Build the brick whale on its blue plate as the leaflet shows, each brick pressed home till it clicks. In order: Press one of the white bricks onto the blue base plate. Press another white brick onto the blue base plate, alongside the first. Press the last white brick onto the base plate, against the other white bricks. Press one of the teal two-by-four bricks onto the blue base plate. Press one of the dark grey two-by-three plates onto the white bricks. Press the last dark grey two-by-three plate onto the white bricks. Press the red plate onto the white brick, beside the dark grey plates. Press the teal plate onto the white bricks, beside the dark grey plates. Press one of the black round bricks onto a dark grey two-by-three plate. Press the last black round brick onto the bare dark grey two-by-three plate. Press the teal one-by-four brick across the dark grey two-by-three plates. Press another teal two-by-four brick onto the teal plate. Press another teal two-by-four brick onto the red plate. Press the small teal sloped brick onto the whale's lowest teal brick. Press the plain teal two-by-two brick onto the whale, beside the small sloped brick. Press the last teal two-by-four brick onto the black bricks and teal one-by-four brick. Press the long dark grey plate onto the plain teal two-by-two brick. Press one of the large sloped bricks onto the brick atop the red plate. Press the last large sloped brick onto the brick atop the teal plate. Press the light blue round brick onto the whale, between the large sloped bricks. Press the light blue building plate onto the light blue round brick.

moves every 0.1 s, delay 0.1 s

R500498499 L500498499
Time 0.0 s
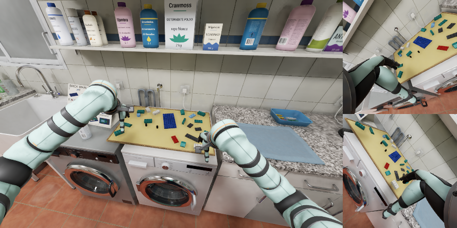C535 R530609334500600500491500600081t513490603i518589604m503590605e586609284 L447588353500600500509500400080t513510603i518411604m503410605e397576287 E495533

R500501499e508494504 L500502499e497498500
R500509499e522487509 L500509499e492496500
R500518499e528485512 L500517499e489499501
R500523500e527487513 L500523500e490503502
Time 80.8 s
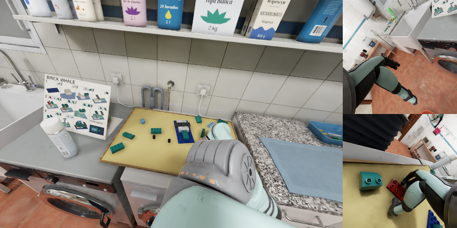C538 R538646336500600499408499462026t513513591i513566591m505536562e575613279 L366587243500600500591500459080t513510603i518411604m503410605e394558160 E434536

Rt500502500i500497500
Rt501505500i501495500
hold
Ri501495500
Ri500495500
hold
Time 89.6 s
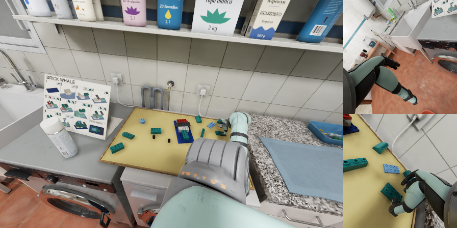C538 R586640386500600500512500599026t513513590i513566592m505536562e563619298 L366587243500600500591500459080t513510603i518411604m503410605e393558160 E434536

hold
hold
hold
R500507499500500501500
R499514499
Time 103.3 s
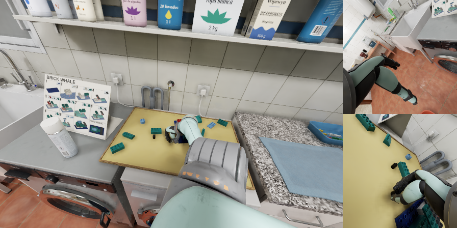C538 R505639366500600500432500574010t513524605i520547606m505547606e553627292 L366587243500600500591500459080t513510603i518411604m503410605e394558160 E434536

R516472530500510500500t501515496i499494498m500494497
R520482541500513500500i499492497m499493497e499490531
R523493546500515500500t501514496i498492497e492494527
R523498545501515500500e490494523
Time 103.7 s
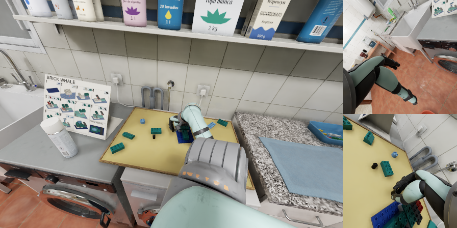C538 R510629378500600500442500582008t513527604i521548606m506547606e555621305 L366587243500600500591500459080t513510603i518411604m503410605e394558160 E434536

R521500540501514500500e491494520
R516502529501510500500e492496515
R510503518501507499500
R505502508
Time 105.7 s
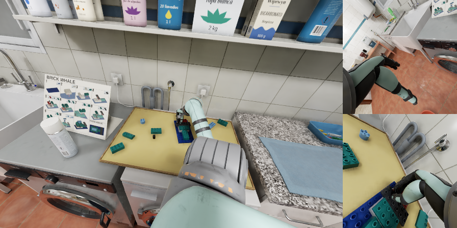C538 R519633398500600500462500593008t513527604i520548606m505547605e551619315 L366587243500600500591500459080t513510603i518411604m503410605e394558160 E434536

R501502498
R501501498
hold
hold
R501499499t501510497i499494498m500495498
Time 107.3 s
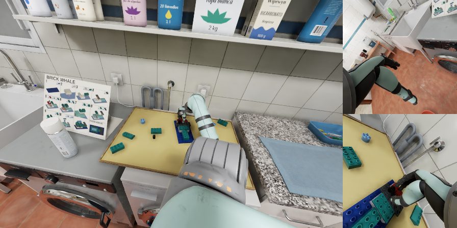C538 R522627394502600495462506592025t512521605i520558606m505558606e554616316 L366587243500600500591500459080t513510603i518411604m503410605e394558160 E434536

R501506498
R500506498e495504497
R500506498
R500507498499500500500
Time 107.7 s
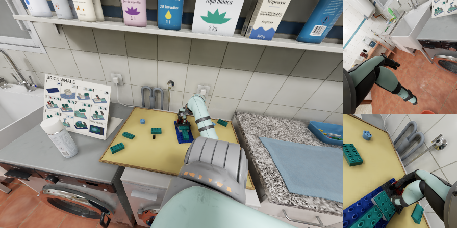C538 R523629394503600495462505592024t512521605i520558605m506558606e554617315 L366587243500600500591500459080t513510603i518411604m503410605e394558160 E434536

hold
R501507499i501499500
hold
hold
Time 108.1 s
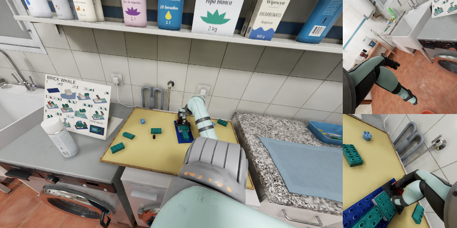C538 R522629395502600495462505593024t512521605i520557605m506558606e554618315 L366587243500600500591500459080t513510603i518411604m503410605e394559161 E434536

R501504499t500498500i500503501m500502499
R501502499
R501497499i500504501
R500493499499499500500
R491490494500495500500
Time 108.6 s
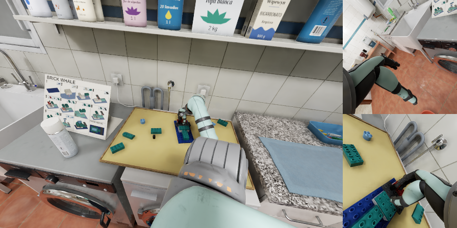C538 R522628394502600495462506592027t512519605i520559605m506560605e554617315 L366587243500600500591500459080t513510603i518411604m503410605e394558160 E434536

R480489487501489500500i501500500
R465493478501480501500i500499500e495503499
R453498472502473501500e490507498
R449505470502471502500e487509496
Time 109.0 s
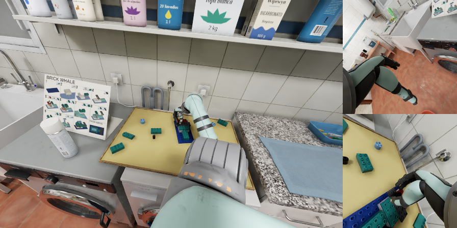C538 R513626389503600496447505585028t512519605i520560606m506560605e553617315 L366587243500600500591500459080t513510603i518411604m503410605e394558160 E434536

R449512470501471503500e484510495
R452515472501473503500e482510495
R458516475501476502500e482510495
R469514481500482502500e485508496
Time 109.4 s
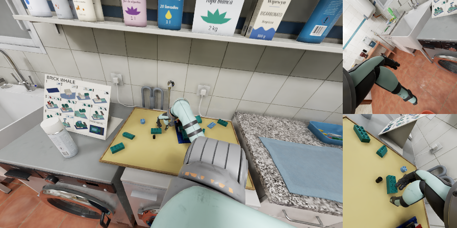C538 R492630377502600500417501555028t512519605i520560606m506560605e547621313 L366587243500600500591500459080t513510603i518411604m503410605e394558160 E434536

R480510487500488502500
R491505493
hold
hold
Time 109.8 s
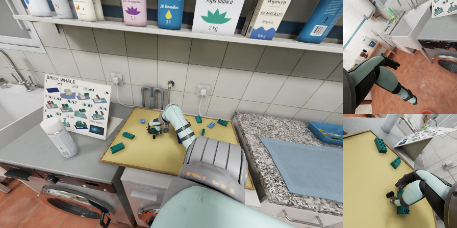C538 R482635371500600501408500538028t512519605i520560606m506560605e543624312 L366587243500600500591500459080t513510603i518411604m503410605e394558160 E434536

hold
R502509499500499500500
R502518499
R502513499
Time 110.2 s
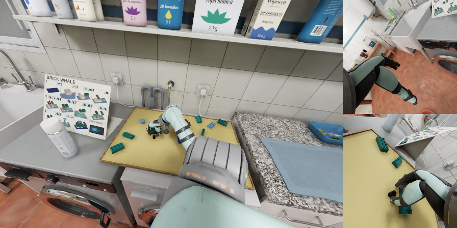C538 R482639371500600500407500538028t512519605i520560606m506560605e543624311 L366587243500600500591500459080t513510603i518411604m503410605e394558160 E434536

hold
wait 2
R500499499t500505500i500494500m500496500
R500500499
Rt500505500i500494500m500496501
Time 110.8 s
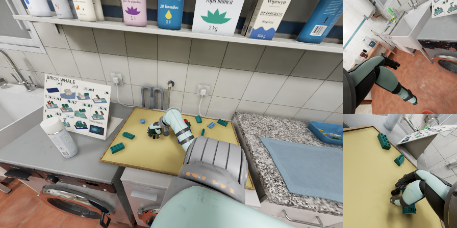C538 R482641371500600500407500538027t512520605i520559606m506559605e542625309 L366587243500600500591500459080t513510603i518411604m503410605e394558160 E434536

R501499499t500504500i500494500m500496501
Rt500504500i500494500m500495500
Rt500504500i500493500m500494500
Rt500505500i500493500m500494500
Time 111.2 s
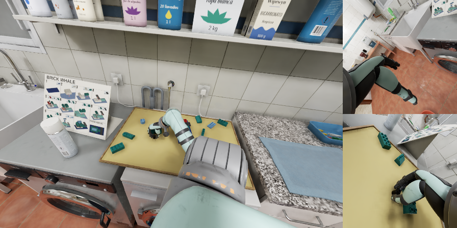C538 R482641371500600500407500538014t513526605i520551606m506554606e542625309 L366587243500600500591500459080t513510603i518411604m503410605e394558160 E434536

Rt501500500i500498499m500494500
Rt501503499i499496498m500498499
R501497499t501509497i498495497m499497497
R501487499t501513496i499494498m499497497
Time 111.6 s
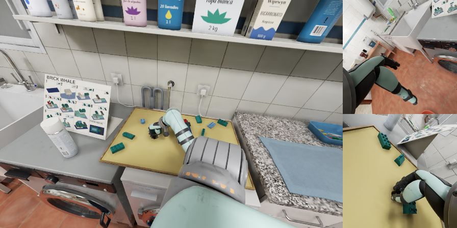C538 R482641371500600500407500538010t513525605i520547606m506549606e542625309 L366587243500600500591500459080t513510603i518411604m503410605e394558160 E434536

R503475501e503493513
R516469508500502500500t501511497e510488516
R530468516499505500500m500495498e519483517
R541472522500507500500e522482514
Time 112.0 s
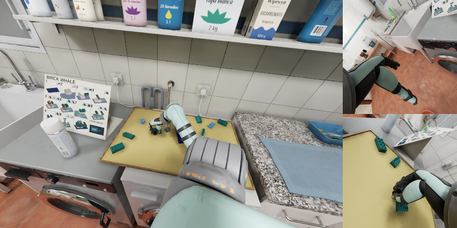C538 R485633373500600500408500539008t512528604i521546605m505550605e545622313 L366587243500600500591500459080t513510603i518411604m503410605e394558160 E434536

R546479525500507500500e521485510
R548488527500508500500t501511497i498494498m500494498e517488506
R549495528500508500500t502513496i498493498e513490504
R550498527500508500500m500493497e511491504
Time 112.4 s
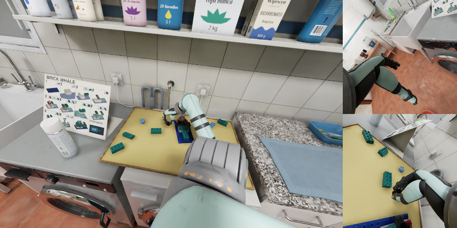C538 R504624384499600500413500549007t512528604i521546605m505550605e554615318 L366587243500600500591500459080t513510603i518411604m503410605e394558160 E434536

R549500526501508499500i498493497e509492505
R545503524501507499500e505493505
R538507521501506499500
R524512512501504499500
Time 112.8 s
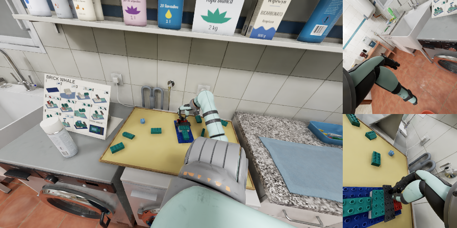C538 R525625395499600499419500558007t512529604i521546605m505550605e558611320 L366586243500600500591500459080t513510603i518411604m503410605e394558160 E434536

R510515504
R502510500500501499500
hold
hold
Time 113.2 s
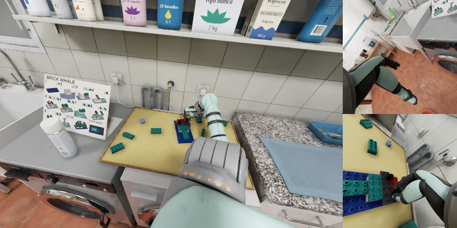C538 R531630399500600500421500561007t512529604i521546605m505550605e557612320 L366587243500600500591500459080t513510603i518411604m503410605e394558160 E434536

R500498498501500500500
hold
hold
R500501497
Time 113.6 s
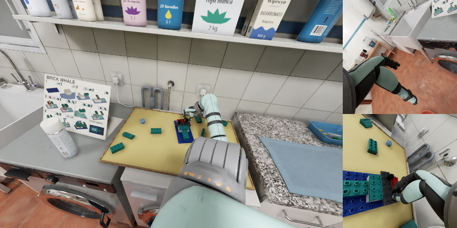C538 R531630399500600500421500561007t512529604i521546605m505550605e557612319 L366587243500600500591500459080t513510603i518411604m503410605e394558160 E434536

R499504496
R499504497
R500502498
R500501500
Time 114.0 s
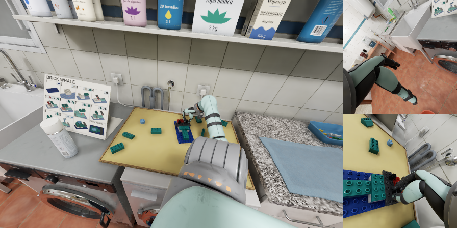C538 R531632398500600500421500561007t512529604i521546605m505550605e557613318 L366587243500600500591500459080t513510603i518411604m503410605e394558160 E434536

R500499501
hold
hold
hold
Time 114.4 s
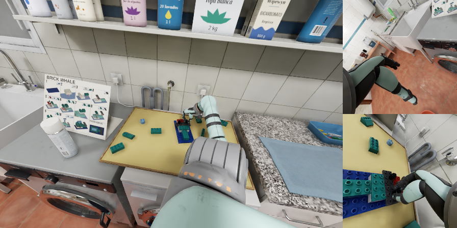C538 R531633399500600500421500561007t512528604i521546605m505550605e556613319 L366587243500600500591500459080t513510603i518411604m503410605e394558160 E434536

hold
R500499498
R499500497
R500502498
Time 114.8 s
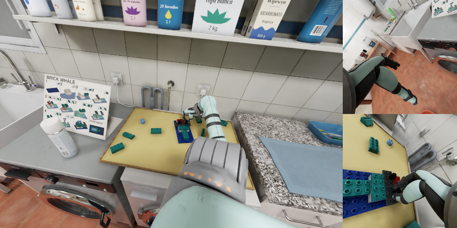C538 R531633399500600500421500561007t512528604i521546605m505550605e556613319 L366587243500600500591500459080t513510603i518411604m503410605e394558160 E434536

R500503498
hold
hold
R500499499t502510496i498495498m500495498
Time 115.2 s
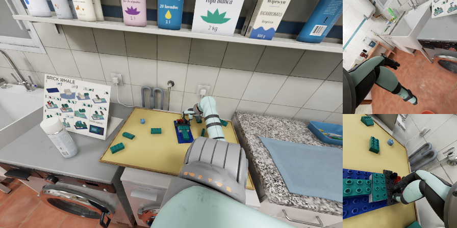C538 R530634399500600500421500561007t512528604i521546605m505550605e556614318 L366587243500600500591500459080t513510603i518411604m503410605e394558160 E434536

Rt501503499i499498499m500498499
Rt500499500i500501500m500501500
Rt500499500m500502500
Rt500499500i500503500m500502500
R501496498t500498500i500504500m500503500
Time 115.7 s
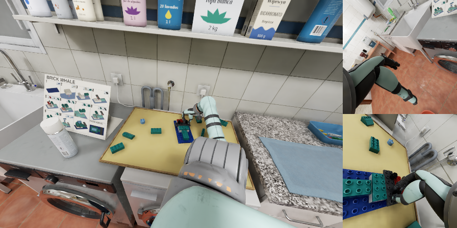C538 R530634399500600500421500561010t512526604i520546605m505551605e556614318 L366587243500600500591500459080t513510603i518411604m503410605e394558160 E434536

R501485498t501495500i501509500m500506500e502496504
R503475499499500500500t501495500i500511500m500508500e506491507
R509480498497500497500i500508500m500505500
R515491497496500495500m500501501
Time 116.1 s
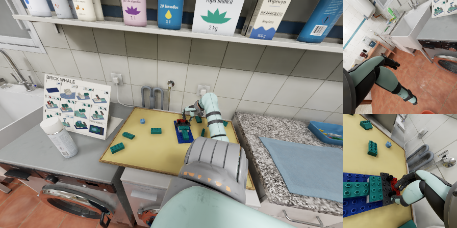C538 R531627398501600499421501561022t512522604i521556605m505558605e558612319 L366587243500600500591500459080t513510603i518411604m503410605e394558160 E434536

R512500497
R506505498499500499500
R502506499
R500505499
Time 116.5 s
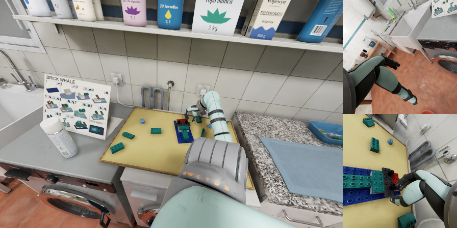C538 R536628398505600495421507561024t512521604i520558605m505558606e561609320 L366587243500600500591500459080t513510603i518411604m503410605e394558160 E434536

R501505498
Ri500501501
R502505499
Ri500500502
hold
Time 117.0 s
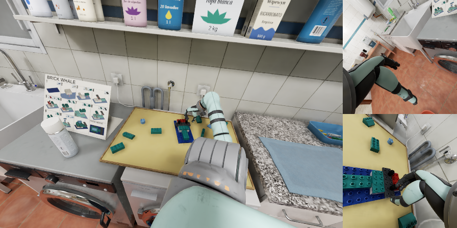C538 R536629398504600496421506561024t512521604i520557605m505558606e560609321 L366587243500600500591500459080t513510603i518411604m503410605e394558161 E434536

hold
R502505499t500498500i500504501m500502500
R502503499
R501499499i500505501
R502494499
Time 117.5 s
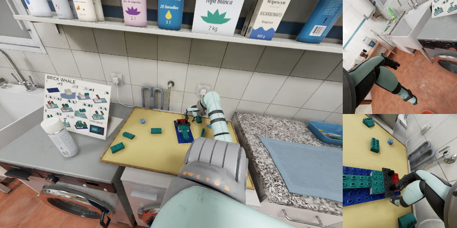C538 R536628398504600496421506561027t512519604i520558606m505559606e561609321 L366587243500600500591500459080t513510603i518411604m503410605e394558160 E434536

R508490495500497500500i501504500
R516489489501494501500i500500499e510496495
R528493481502489502500i500499499e514498488
R537499475502485503500i500498499e518497482
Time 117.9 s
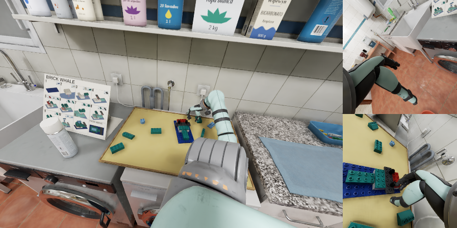C538 R541625394504600497417505556029t512519604i520561606m505560606e564608319 L366587243500600500591500459080t513510603i518411604m503410605e394558160 E434536

R537512475501486503500e513501482
R530522480501488502500
R520522487500492501500
R511516492500495501500
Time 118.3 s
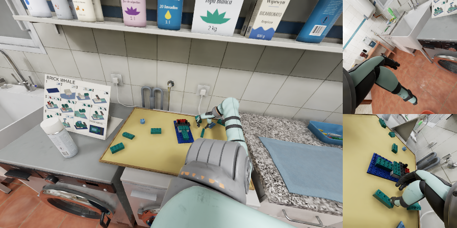C538 R554632386500600500408500539028t512519604i520559605m505560606e568609312 L366587243500600500591500459080t513510603i518411604m503410605e393558160 E434536

R505508495
hold
hold
hold
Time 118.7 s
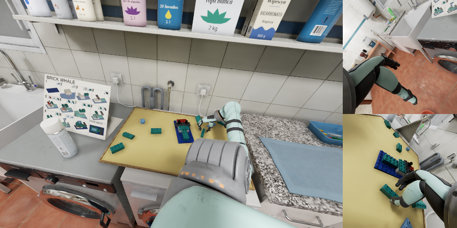C538 R556636384499600500407499536028t512519604i520559605m505560606e569610310 L366587243500600500591500459080t513510603i518411604m503410605e394558160 E434536

R501508499500500499500
R500516498501500499500
R500511498
hold
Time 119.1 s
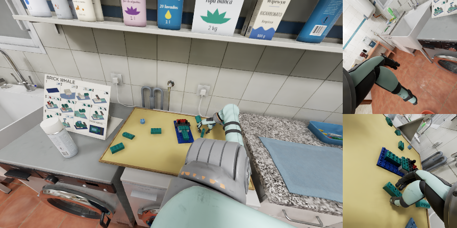C538 R556640384500600500407500536028t512519604i520559605m505560606e567611309 L366587243500600500591500459080t513510603i518411604m503410605e394558160 E434536

hold
hold
hold
R500499499t500503500i500498500m500496499
R500500499t500505500i500496500m500494499
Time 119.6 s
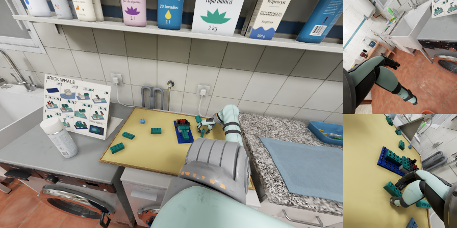C538 R556641384500600500407500536028t512519604i520559605m505560606e567612309 L366587243500600500591500459080t513510603i518411604m503410605e393558160 E434536

Rm500495500
Rt500504500i500496500m500496500
Rt500504500i500496500m500496500
Rt500504500i500496500m500495500
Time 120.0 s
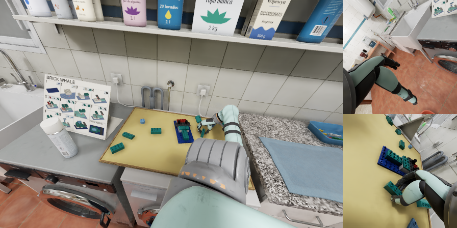C538 R556641384500600500407500536019t512523604i520555605m505554605e566612309 L366587243500600500591500459080t513510603i518411604m503410605e394558160 E434536

Rt500504500i500496500m500495500
R501496499t500499500i500496500m501500500
R500487499500501500500t500503499i500499500m500499499e502498501
R497475500500504500500t501509497i499498499m500497498e505495501
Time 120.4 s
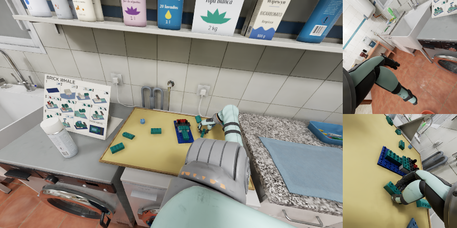C538 R556641384500600500407500536013t512525605i520552605m505551606e567612309 L366587243500600500591500459080t513510603i518411604m503410605e394558160 E434536

R487466503500514500500t502514495i499497498m499494497e505497499
R475463507500525500500t502514496i499495498m500493497e500501498
R469471508500531500500t501512496e493507498
R467481509500533501500i499494498e486511500
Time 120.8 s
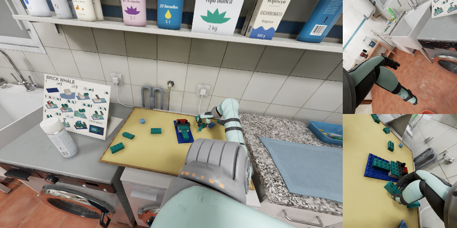C538 R550628386501600500416501555011t513528604i520552605m505551605e568611309 L366587243500600500591500459080t513510603i518411604m503410605e393558160 E434536

R466491510500534501500e481514502
R467496509501534500500e477514504
R469498509501532500500e475513506
R472500507500529501500e474511508
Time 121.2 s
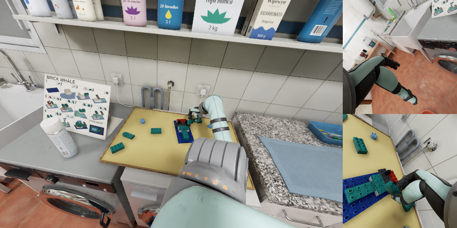C538 R536623391501600500454501589011t513528604i520552605m506551605e560616310 L366587243500600500591500459080t513510603i518411604m503410605e394558160 E434536

R479502505500521501500
R487502503501514500500
R495501501501507500500
hold
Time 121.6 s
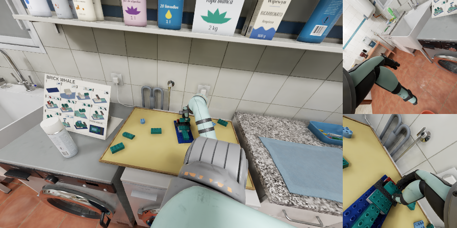C538 R526625394500600500485500599011t513528604i520552605m506551605e552620313 L366587243500600500591500459080t513510603i518411604m503410605e394558160 E434536

hold
hold
R500500498501498500500
R500503498501495501500
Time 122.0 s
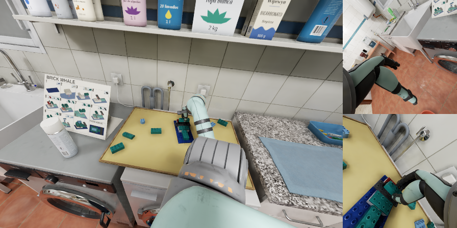C538 R526625394500600500487500599011t513528604i520552605m506551605e551620313 L366587243500600500591500459080t513510603i518411604m503410605e394558160 E434536

R501509499501495501500
R501513499501497501500
R500511500
R500508501
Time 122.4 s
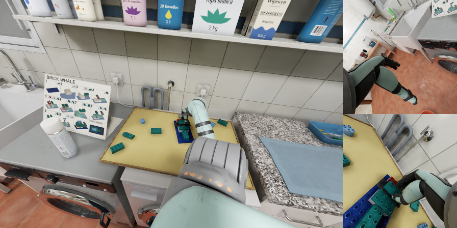C538 R526629394499600502481498598011t513528604i520552605m506551605e552621310 L366587243500600500591500459080t513510603i518411604m503410605e394558160 E434536

R500506500
R500503499
R501501499
R502500499
